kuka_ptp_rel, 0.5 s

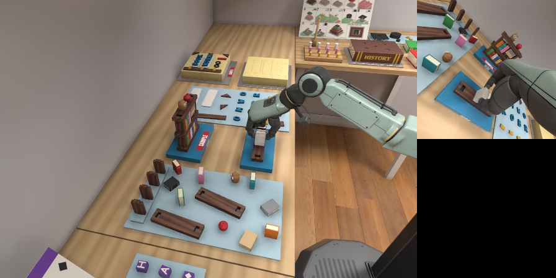R joints 33 -4 111 8 -69 -28, 489 -227 90, -1 -17 -98, 99 -15 2, 17, tips 20 31 148, 20 78 150, 8 54 75, -14 52 67. Torso joints 799. Camera 582 487 690, 9 -75 -66, -100 -9 -3

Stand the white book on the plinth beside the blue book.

PTP_REL {A1 0.25, A2 -0.04, A3 -1.78, A4 0.07, A5 1.82, A6 -0.18}
GRIP(1.4)
